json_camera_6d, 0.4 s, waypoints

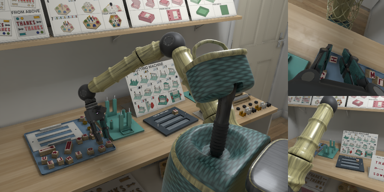R -208 201 1405, 33 94 3, -76 28 -58, 33. Camera 914, 3 -89 -45
{"arm": {"position": [-0.208, 0.201, 1.405], "rotation": [0.558, -0.171, -0.812, -0.762, 0.281, -0.583], "gripper": 0.033}}

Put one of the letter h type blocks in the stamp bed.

{"arm": {"position": [-0.211, 0.246, 1.426], "rotation": [0.570, -0.174, -0.803, -0.753, 0.280, -0.595], "gripper": 0.033}}
